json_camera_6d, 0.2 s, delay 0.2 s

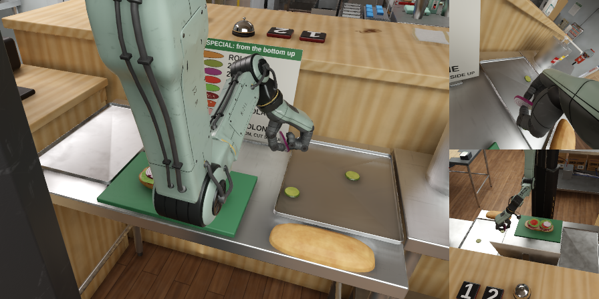R 167 5 947, -4 84 55, 99 -5 14, 0, tips 22 41 129, 25 62 131, 8 53 85, -13 49 76. Base. Camera 609, 4 -84 -54
{"arm": {"position": [0.167, 0.005, 0.947], "rotation": [-0.143, -0.546, 0.825, 0.989, -0.049, 0.140], "gripper": 0.000, "thumb": [0.022, 0.041, 0.129], "index": [0.025, 0.062, 0.131], "middle": [0.008, 0.053, 0.085], "ring": [-0.013, 0.049, 0.076]}, "base": [0.000, 0.000, 0.000]}

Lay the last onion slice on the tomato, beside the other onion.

{"arm": {"position": [0.154, 0.006, 0.943], "rotation": [-0.196, -0.542, 0.817, 0.980, -0.079, 0.183], "gripper": 0.000, "thumb": [0.022, 0.042, 0.128], "index": [0.025, 0.060, 0.130], "middle": [0.008, 0.053, 0.085], "ring": [-0.013, 0.049, 0.076]}, "base": [0.000, 0.000, 0.000]}
